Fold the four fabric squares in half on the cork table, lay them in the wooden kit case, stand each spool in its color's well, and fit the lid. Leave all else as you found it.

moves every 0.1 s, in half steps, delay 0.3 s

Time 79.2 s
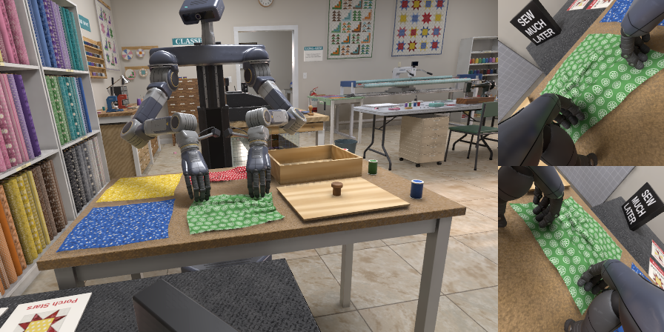C516 R456586473496600509541510409055t515512624i521582625m504581625r487583622l473584609e385546539 L500586475501599510510490599055t515488624i521418625m504418625r487418622l472416609e543544562

R499500508 L498500513
R499500508m500499500 L498500513
R499500508 L499500511i500503500
R498500507m500498500 L499500511
R498500507 L498500513
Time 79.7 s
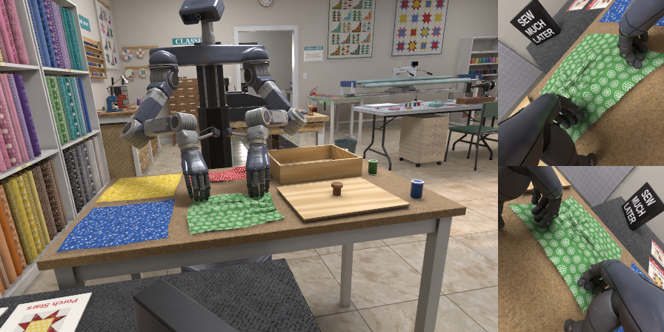C516 R456586474496600509541510409056t515512624i521582625m504583625r487583622l473584609e385546540 L499586477501599510510490599056t515488624i521417625m504418625r487418622l472416609e544545563

R498500507 L498500513
R498500507m500497500 L498500513i500503500
R498500507 L496500511i500503500
R498500507 L496500511i501503500
R498500507m499498500 L498500513i501502501
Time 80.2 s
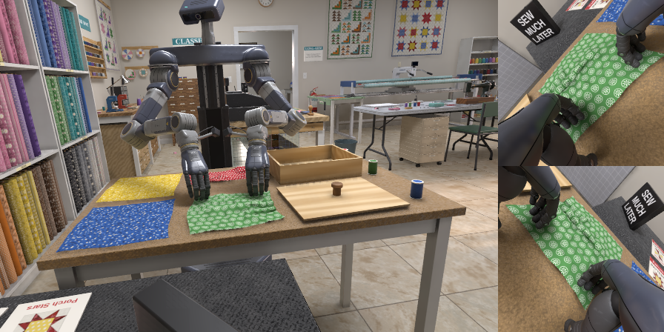C516 R456586476496600509541510409055t515512624i521582625m504583625r487583622l473584609e384547541 L499586479501599510510490599055t515488624i521418625m504418625r487418622l472416609e544546565

R498500507e496496498 L498500513e505498503
R499500508 L498500513
R498500507 L498502513i500504500
R498500507 L498502513
R498500507m501498500 L498502513
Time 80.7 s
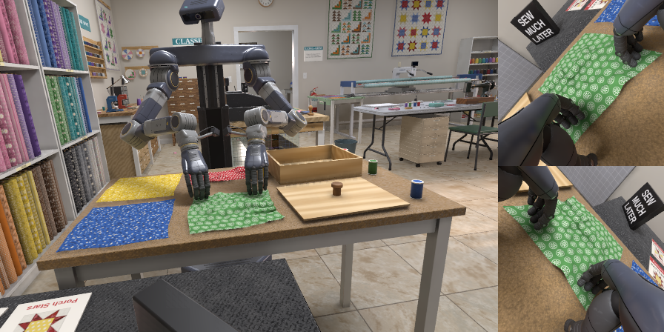C516 R456586477496600509541510409055t515512624i521582625m504582625r487583622l473584609e384547541 L498586482501600510510490599056t515488624i521417626m504418625r487418622l472416609e545547567

R498500507 L498502513i500504499
R498500507 L498502513
Rm500499500 Li500504499
hold
R500500503
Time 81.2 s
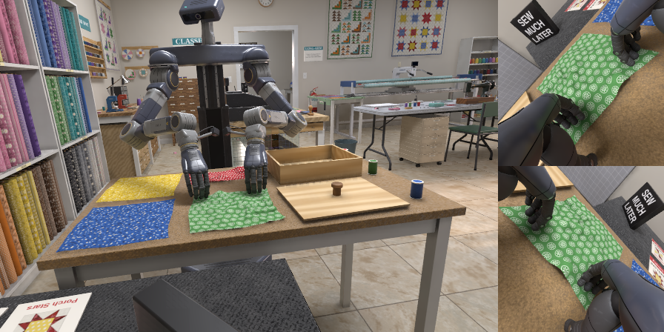C516 R455586478496600509541510409055t515512624i521582625m504581625r487583622l473584609e383547542 L498586485501600510510490599055t515488624i521418626m504418625r487418622l472416609e545548568

hold
R500498503 L500498503i500498501m500501501
R500492503m500500499 L500492503i500497501
R498484501 L500484500
R500478500m500501500 L499478498
R502478499 L500478500
